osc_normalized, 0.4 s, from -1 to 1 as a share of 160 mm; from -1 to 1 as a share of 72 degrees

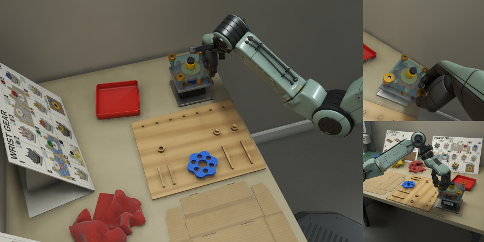R 665 -93 967, 0 0 -100, 63 -78 0, 22, tips 19 33 149, 31 75 150, 8 73 150, -13 48 80. Base. Camera 263 716 1786, 34 -53 -77, -85 -52 -2

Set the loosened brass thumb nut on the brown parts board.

[-0.005, 0.004, 0.004, 0.003, 0.001, 0.430, 0.96, 0.015, 0.179, -0.057, -0.012, -0.056, -0.025, -0.006, -0.087, -0.034, -0.003, -0.002, -0.021, 0.000, 0.000, 0.000]
